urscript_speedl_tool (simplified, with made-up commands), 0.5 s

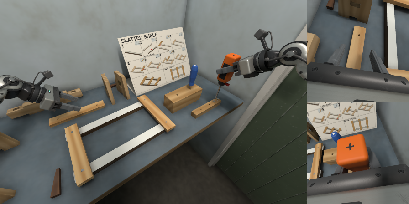R 290 258 479, -44 58 68, 84 0 55, 42. L -348 394 419, 60 71 37, 53 0 -85, 65. Base. Camera 457, 0 68 74, 100 0 0

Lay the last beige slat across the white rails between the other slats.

right: speedl(in_tool([0.000, 0.000, 0.000, 0.00, 0.00, 0.00]), a=5)
right: rq_move(252)
left: speedl(in_tool([-0.028, 0.000, 0.047, 0.00, 0.00, 0.00]), a=5)
left: rq_move(105)
set_base([0.000, 0.000, 0.000])
